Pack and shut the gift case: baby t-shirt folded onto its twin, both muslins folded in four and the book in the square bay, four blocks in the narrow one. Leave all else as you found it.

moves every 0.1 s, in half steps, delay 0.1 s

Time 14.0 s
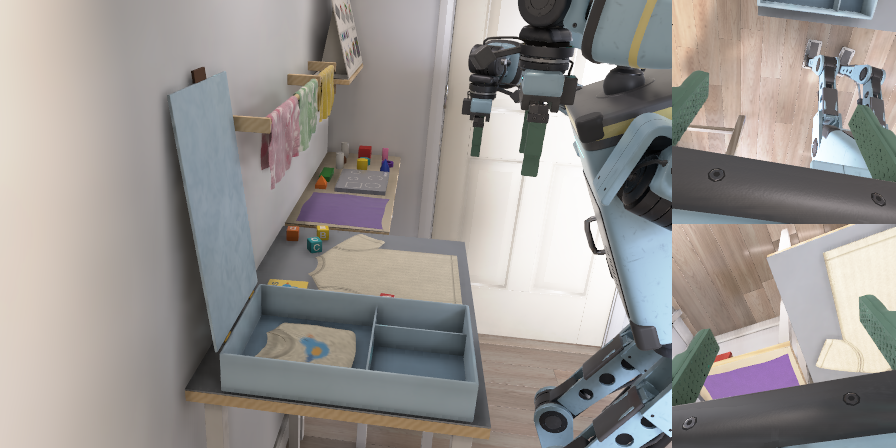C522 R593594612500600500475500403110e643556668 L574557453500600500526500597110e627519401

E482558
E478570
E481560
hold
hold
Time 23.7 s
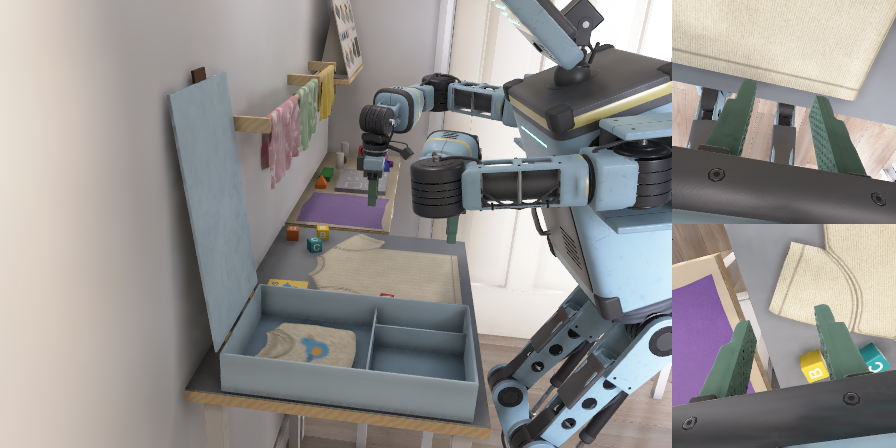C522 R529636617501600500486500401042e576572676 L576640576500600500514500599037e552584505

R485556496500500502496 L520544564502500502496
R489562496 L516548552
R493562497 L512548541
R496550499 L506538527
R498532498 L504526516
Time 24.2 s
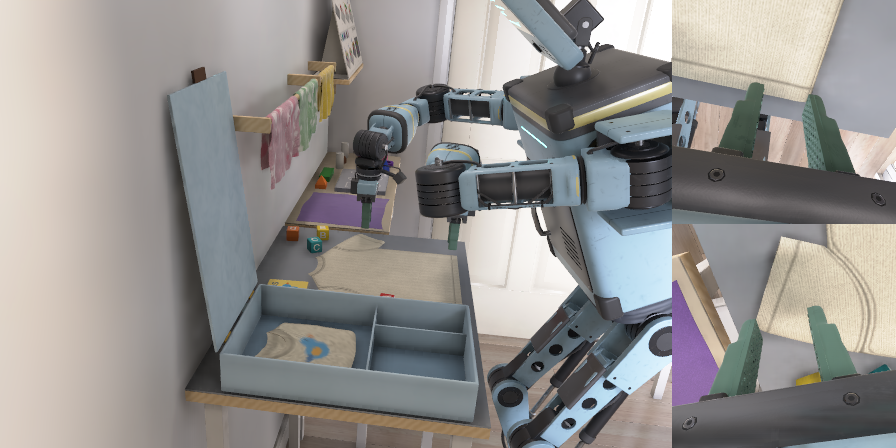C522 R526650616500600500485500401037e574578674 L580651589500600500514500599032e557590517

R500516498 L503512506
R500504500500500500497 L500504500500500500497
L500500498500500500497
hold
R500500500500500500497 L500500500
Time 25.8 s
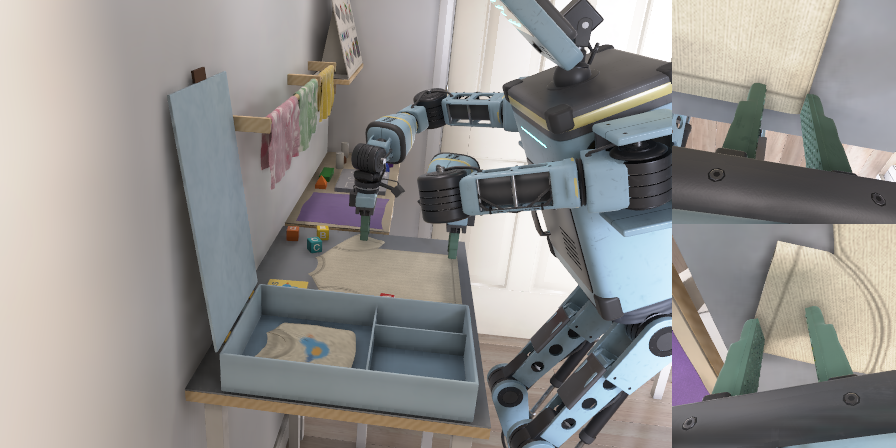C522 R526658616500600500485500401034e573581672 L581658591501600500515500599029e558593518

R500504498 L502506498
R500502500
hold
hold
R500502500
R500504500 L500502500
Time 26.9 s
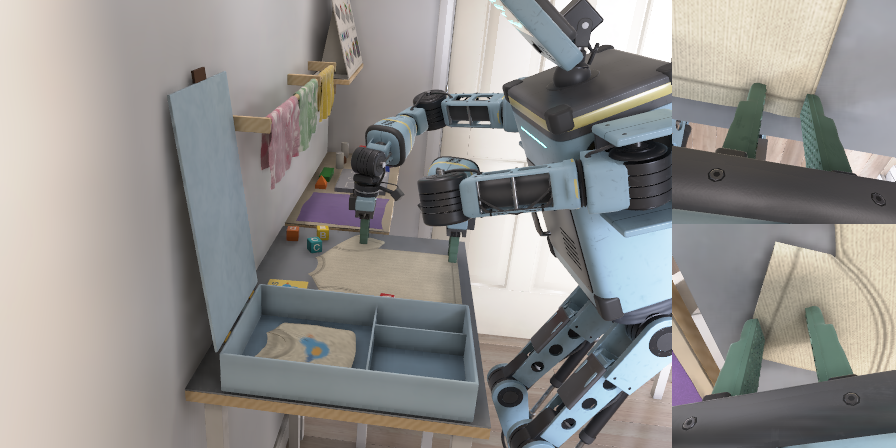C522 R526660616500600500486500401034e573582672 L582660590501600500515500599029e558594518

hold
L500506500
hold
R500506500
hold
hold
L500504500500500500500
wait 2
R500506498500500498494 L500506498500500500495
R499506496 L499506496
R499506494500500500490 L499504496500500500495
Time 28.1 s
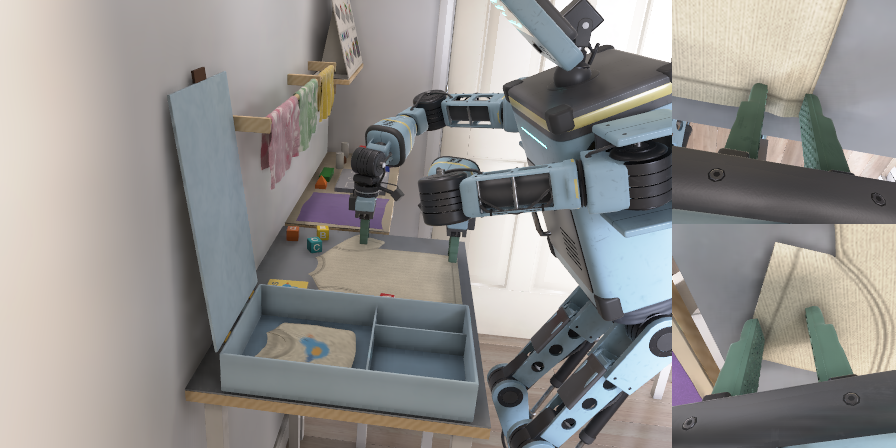C522 R526660616500600500486500401031e573582672 L582660590500600500515500599024e558594518

R499506492 L499504494
R501506494500500500496 L499506494500500500494
R501506494 L497506492
R501506494498500500493 L497506492500500500496
R499506492 L497504492
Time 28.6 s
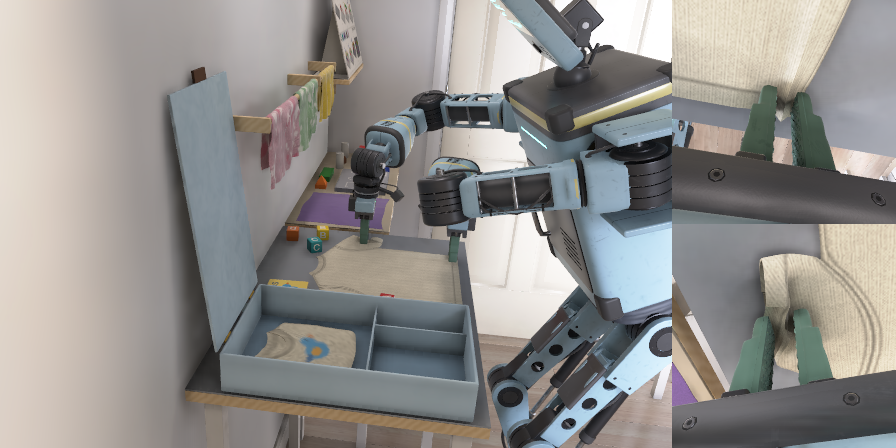C522 R525660614500600500486500401012e572582670 L581660589500600500515500599010e558594517

R499506492500500498497 L499504492500500500497
R499506492 L499506492
R499506494500500500495
hold
hold
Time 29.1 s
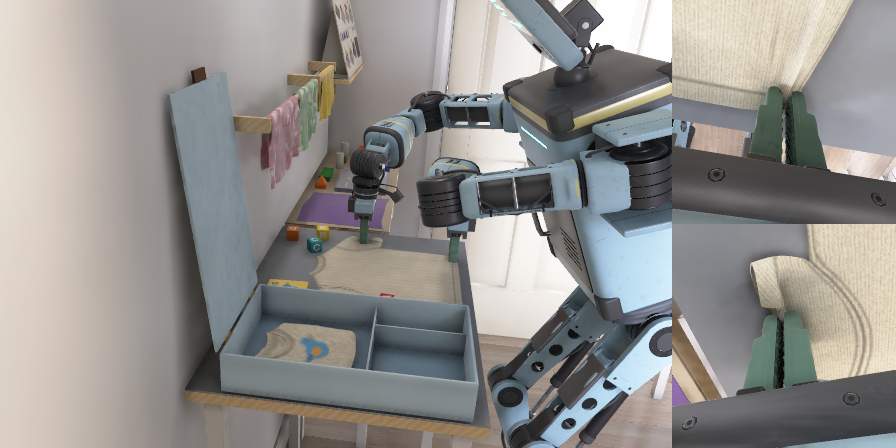C522 R525660612500600500486500401003e571583669 L581660588500600500515500599005e557594516

L497504496
L497506496
hold
hold
hold
hold
hold
L498504498
hold
L500506498
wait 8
L498504498
hold
L500506498
hold
hold
hold
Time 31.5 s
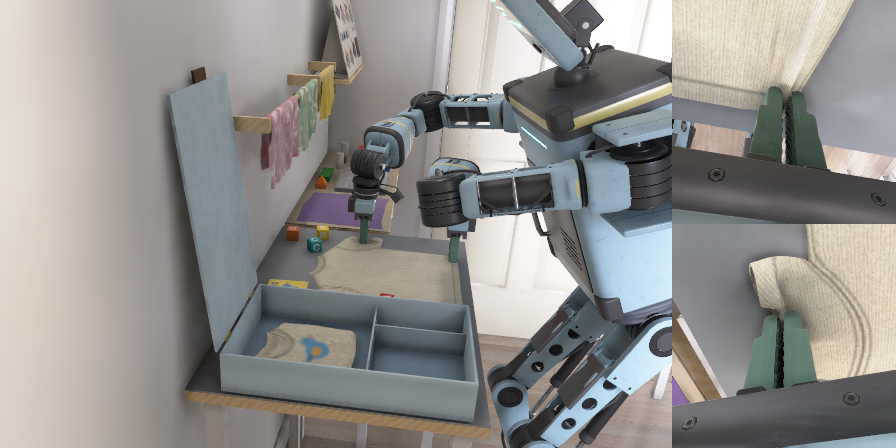C522 R525660612500600500486500401003e571583669 L581660588500600500515500599005e557594515

hold
hold
L498504498
hold
L500506498
hold
hold
hold
R502508500
hold
R502506500 L498504498
hold
L500506498
hold
hold
hold
hold
R500508500 L498504498
hold
R502506500 L500506498
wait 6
R500508500 L498504498
hold
hold
R502496500 L500502498
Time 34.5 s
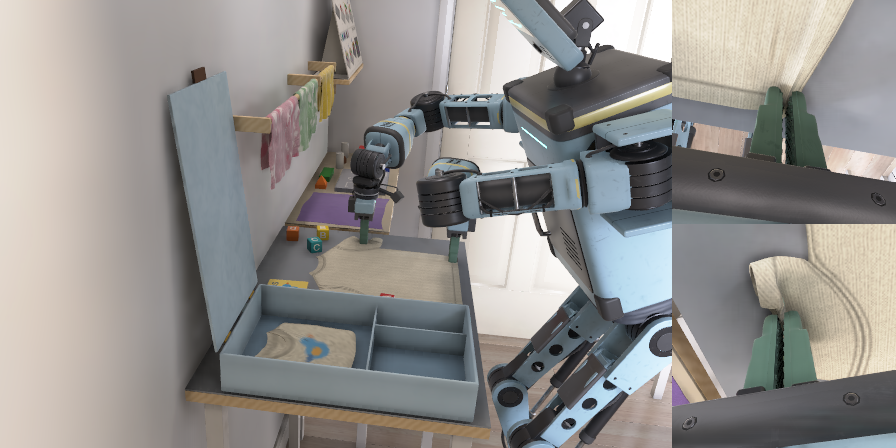C522 R525660612500600500486500401003e571583669 L581660587500600500515500599005e557594515

R502486498 L500498498
R499480496 L498494498
R499476496502500500500 L500492498502500500500
R499476492504500499500 L500492498504500499500
R496474488506500499500 L500494498506500499500
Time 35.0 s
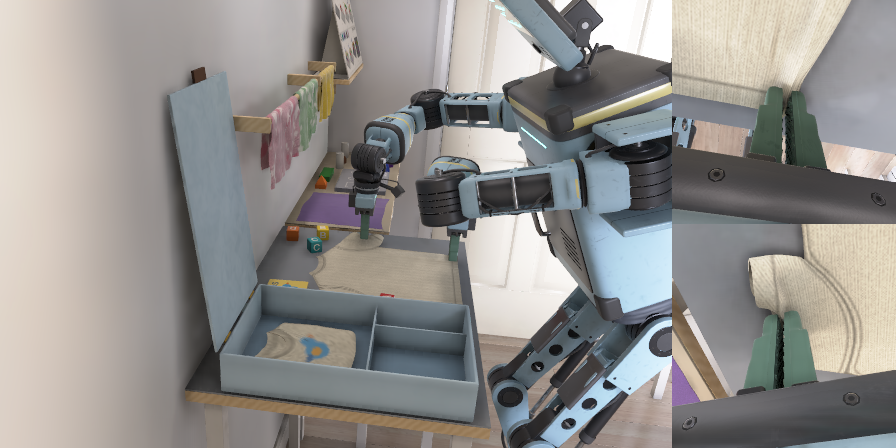C522 R525655611500600501486501401003e570580669 L581658587500600501515499599005e557593514

R496474484506500499500 L499492496506498499500
R497474482508500499500 L499490494508498499500
R499474478510500499500 L499492494510500499500
R496474472512500498500 L499492494512500498500
R495476468514500498500 L499492492512500498500
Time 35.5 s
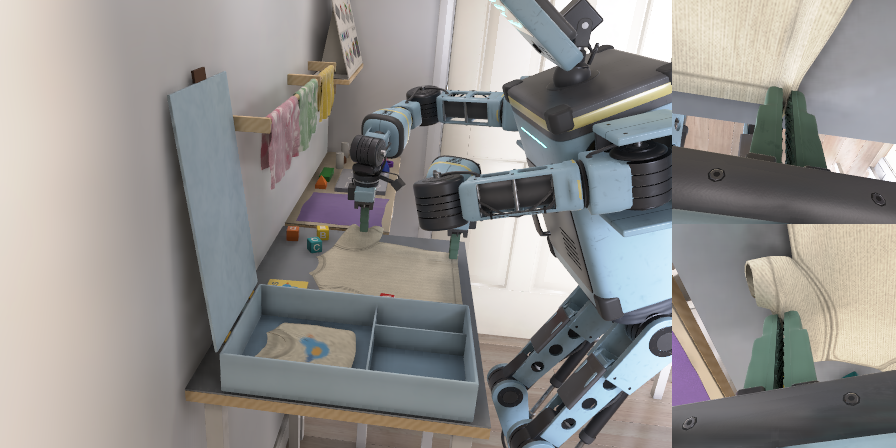C522 R524647605501600509486510401003e565577663 L581656586501600510514490599005e555593508

R495478464514500498500 L497492490514500498500
R494480462516500498500 L496494488516500498500
R494482458518500497500 L498494488518500497500
R493488454518500497500 L498494488518500497500
R493492454518500497500 L498496488518500497500
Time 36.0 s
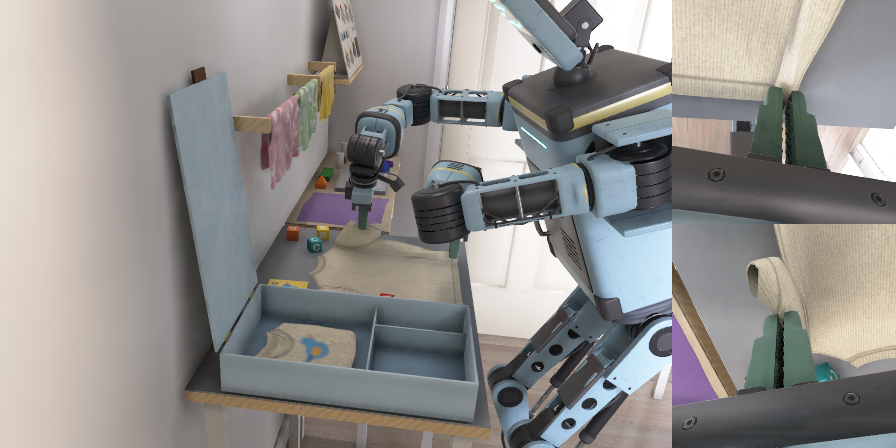C522 R523642594504597525486525404003e556574647 L580654583504597525514475596005e553595497

R493496454518500497500 L498498488518500497500
R495500454520500497500 L498498488518500497500
R495506454518500499500 L498500488518500497500
R494510456518500499500 L498502488518500497500
R494514460516500498500 L499504490516500498500
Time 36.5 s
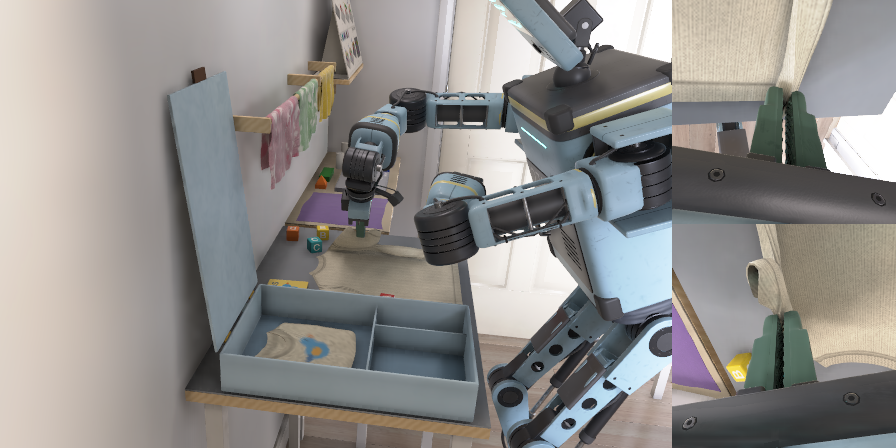C522 R521642581506591541487542410003e550575626 L580653579506591541513459590005e554599483

R495516464514500498500 L499504490514500498500
R495520468510500499500 L501504492512500498500
R496520470508500499500 L501506492508500499500
R496522476 L499506494
R497526480 L499506496502500498500
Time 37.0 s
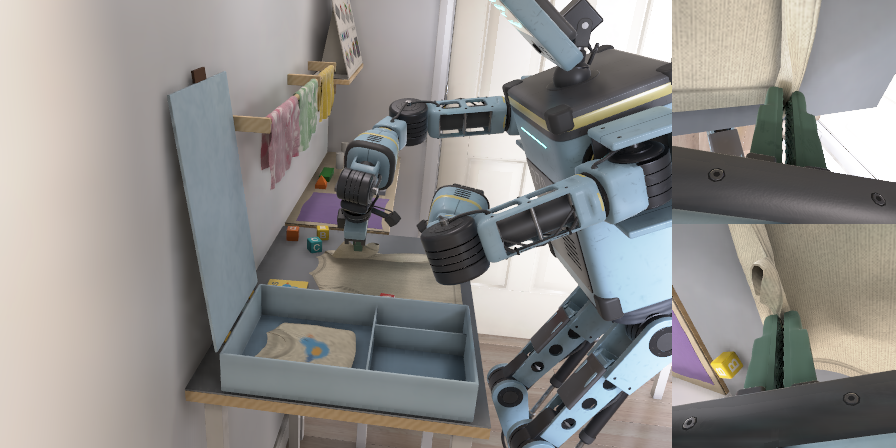C522 R520648573508587549487550414003e550579611 L580655577507587549512450586004e557602476

R498526484 L499508496
R498524486 L499508496
R499522490 L500506498
R499522494 L500506498
R499520496 L500506498
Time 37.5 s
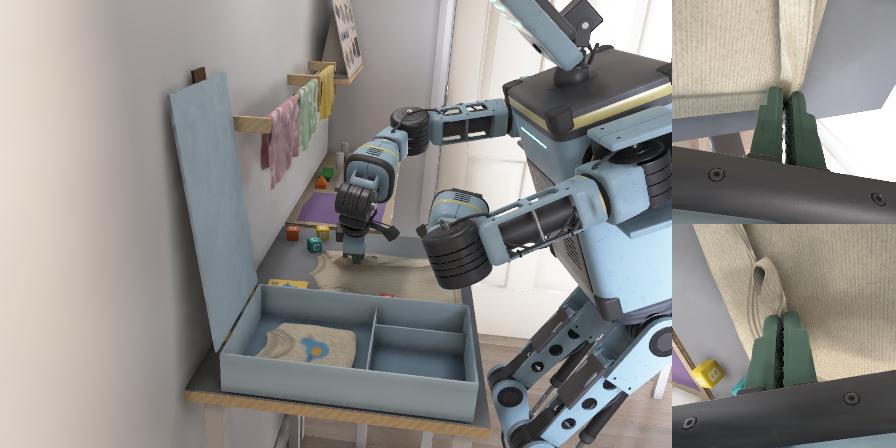C522 R519654570508587549487550414003e550583607 L579656576508587549512450586004e557603475

R500518498 L500506500
R500510500
hold
hold
R500498500500500502513 L500498500500500502511
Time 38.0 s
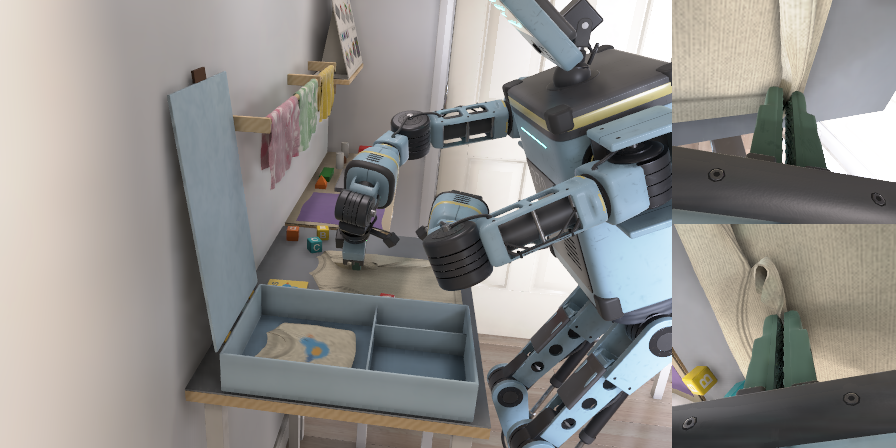C522 R519657569508587549487550414003e551585606 L579657576508587549512450586004e557604474

R500496500500498502515 L500496500498500502513
R500496498498498500500 L500496498496500503500
R499498496494500501500 L499496496492500501500
R499498496488502502500 L499498494488500502500
R499500494486500502500 L499500494486500502500
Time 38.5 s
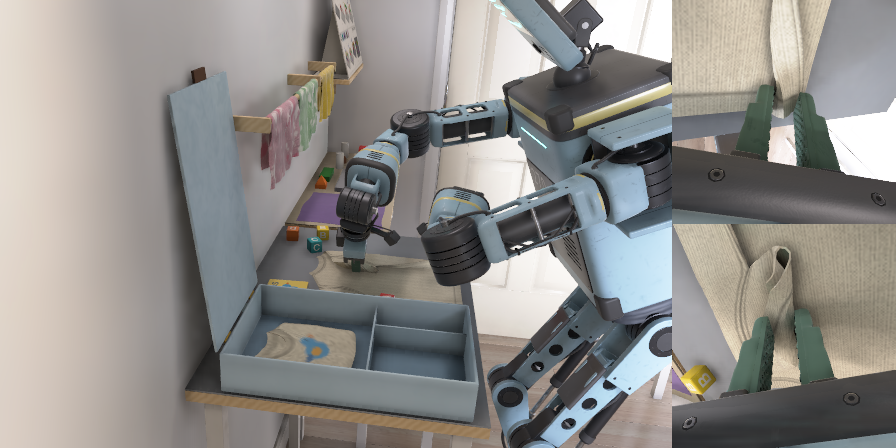C522 R519656569506589545487545412018e550584609 L579656575506589545513455588017e556602477

R499502490482500503500 L499502490484500502500
R500502484480500503500 L496502484480500503500
R497502482482500501500 L497502480480500503500
R497502478484500500500 L497502480484500502500
R496500476488500502500 L496500476488500502500
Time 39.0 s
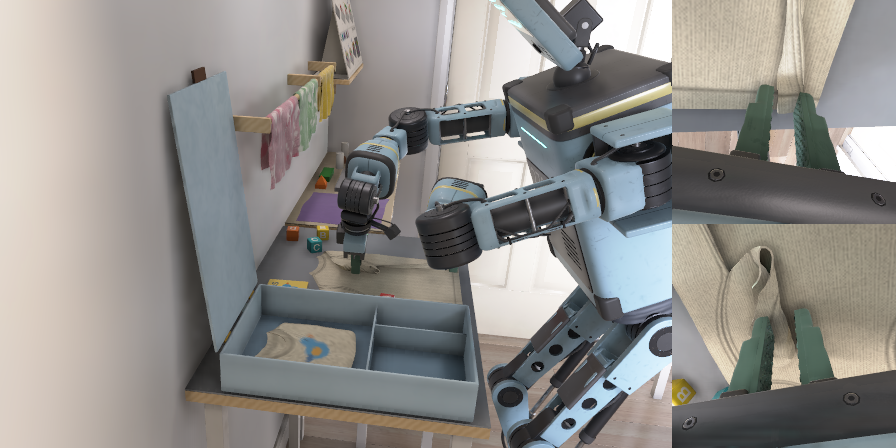C522 R519656564504595530486530406018e550584614 L579657571504596529514470595017e554597482

R496498474490500501503 L496498476492500501503
R496494474492500501500 L496494476494500499500
R496488476494500501503 L496488476494500499503
R497478478494500501500 L496478476492500501500
R496470476492500501511 L496470476492500501506
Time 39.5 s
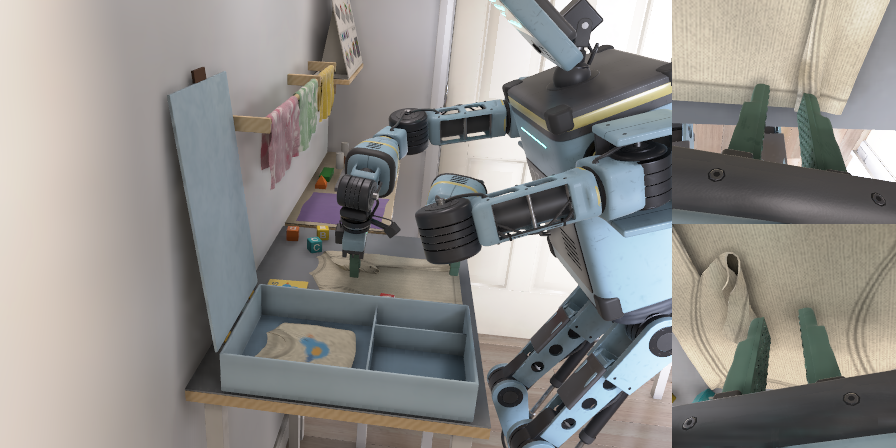C522 R518654558503597523486523404024e550583612 L578654564503597522514477596024e553594479

R495460468492500501500 L493462469492500501500
R494454460492500501500 L494460458490500501500
R493456454490500501500 L493464451490500501500
R493464454492500501500 L492470447492500501500
R494474460496500501500 L493480454
